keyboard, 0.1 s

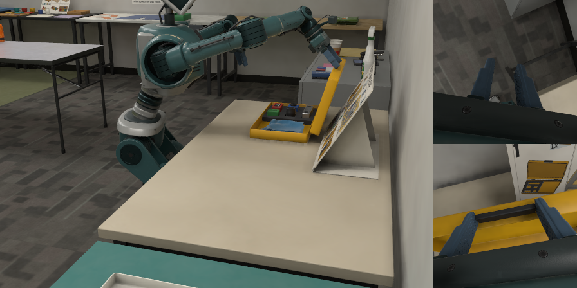R 434 343 1779, 62 76 -19, -29 0 -96, 80. L 122 452 2350, 30 93 22, 60 -1 -80, 28. Base. Camera 598, 0 35 94, 100 1 0

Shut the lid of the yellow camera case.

R> a3 r1 w1 x10
